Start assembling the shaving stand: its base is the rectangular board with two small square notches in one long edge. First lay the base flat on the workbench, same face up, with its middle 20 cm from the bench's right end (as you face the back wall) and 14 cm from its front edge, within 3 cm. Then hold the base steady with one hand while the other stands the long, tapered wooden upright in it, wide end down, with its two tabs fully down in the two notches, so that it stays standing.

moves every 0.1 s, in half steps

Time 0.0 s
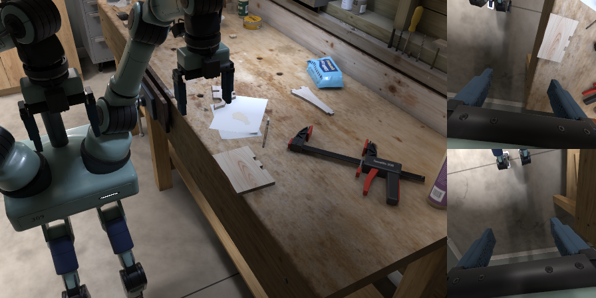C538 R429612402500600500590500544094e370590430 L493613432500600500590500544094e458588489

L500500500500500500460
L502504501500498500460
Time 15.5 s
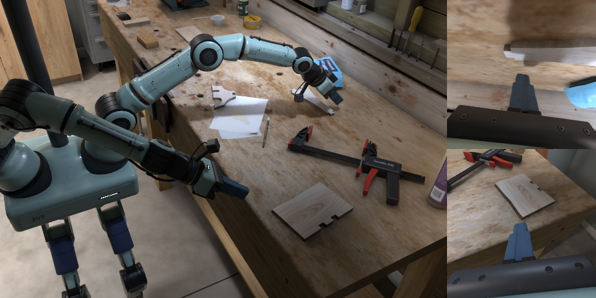C538 R519668422586551501511484402000e399610428 L603676540568572515479500598000e491621518

R597516502522540482500
R593522500521536484500
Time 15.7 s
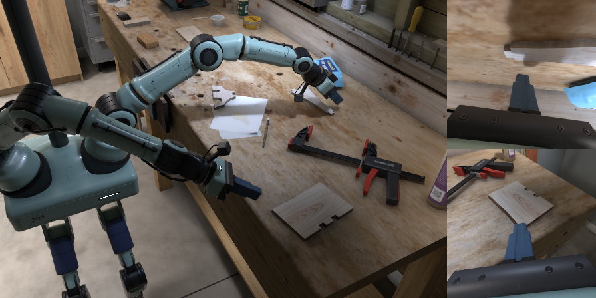C538 R526669422588546494499490401000e405615432 L603676540568572515479500598000e491621518

R587528499518530486500
R573530500512522488500
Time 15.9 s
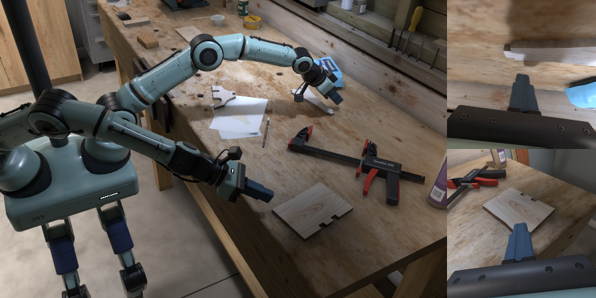C538 R534672421589544488489496401000e411621437 L603676540568572515479500598000e491621518

R560528500508514493500
R542522500
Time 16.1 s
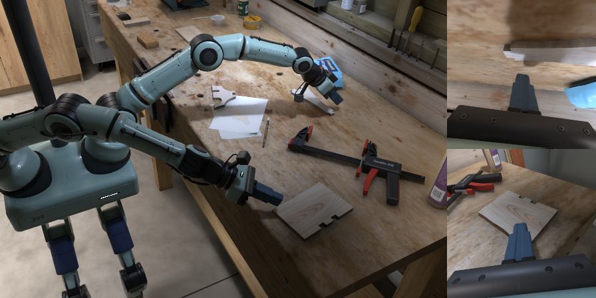C538 R539675421590542485484499401000e416627442 L603676540568572515479500598000e491621518

R529514500
R517506501499502497500
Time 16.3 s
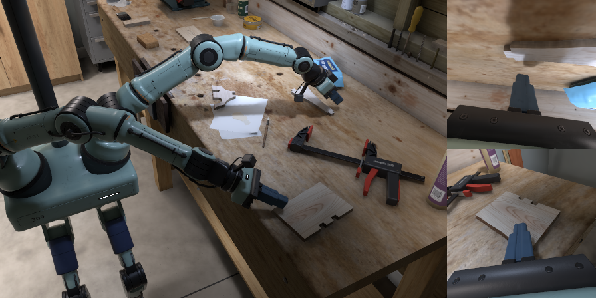C538 R542676421590541484483500402000e419631445 L603676540568572515479500598000e491621518

hold
hold
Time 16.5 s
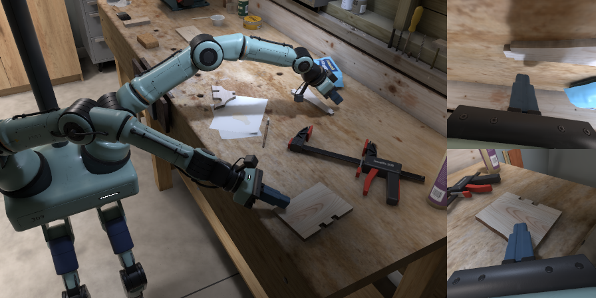C538 R543677421590541484482500402000e420632446 L603676540568572515479500598000e491621518

hold
R500500500
hold
